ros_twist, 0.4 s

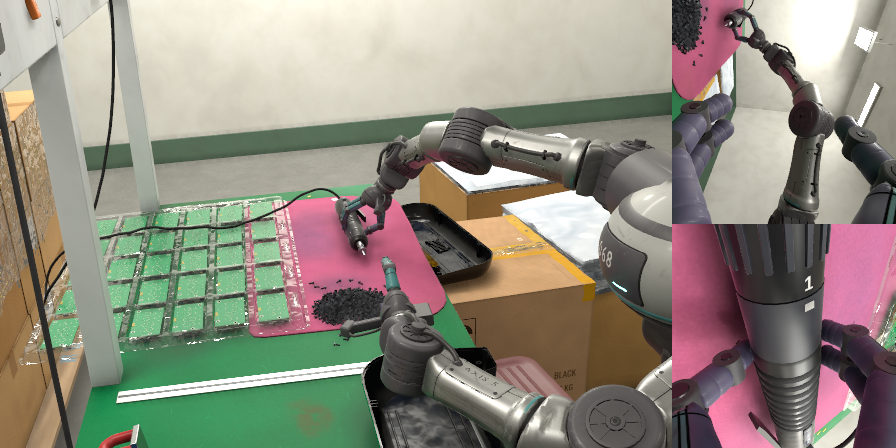R 360 -575 27, 55 -20 -81, 83 0 56, 29, tips 0 -19 95, 8 21 96, -8 22 96. L 384 -69 148, -3 -100 3, 5 2 100, 52, tips 0 32 96, 8 -31 97, -8 -31 97. Camera 534 869 609, -9 -93 -37, -99 12 -6

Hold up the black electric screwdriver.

right_twist: {linear: {x: -0.059, y: 0.099, z: 0.000}, angular: {x: 0.00, y: 0.00, z: 0.00}}
right_gripper: {position: 0.015}
right_thumb: {thumb_x: 0.000, thumb_y: 0.000, thumb_z: 0.000}
right_index: {index_x: 0.000, index_y: 0.000, index_z: 0.000}
right_middle: {middle_x: 0.000, middle_y: 0.000, middle_z: 0.000}
left_twist: {linear: {x: 0.000, y: 0.000, z: 0.000}, angular: {x: 0.00, y: 0.00, z: 0.00}}
left_gripper: {position: 0.053}
left_thumb: {thumb_x: 0.000, thumb_y: 0.000, thumb_z: 0.000}
left_index: {index_x: 0.000, index_y: 0.000, index_z: 0.000}
left_middle: {middle_x: 0.000, middle_y: 0.000, middle_z: 0.000}
